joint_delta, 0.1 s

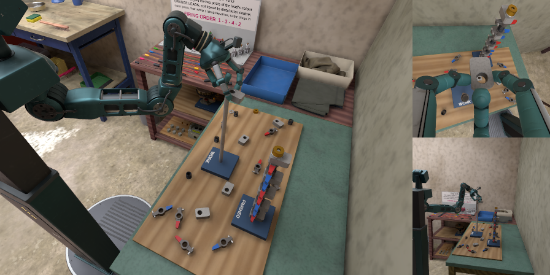R joints 54 75 95 -17 -110 135, 307 -516 417, -32 -59 -74, -79 60 -13, 33, tips 0 -26 145, 23 13 156, 19 -11 99. Torso joints 546. Base. Camera -255 -682 842, 63 27 -73, 40 -91 2

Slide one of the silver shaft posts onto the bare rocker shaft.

R470490518471502503485t500504498i493496498m500500500 B500500500
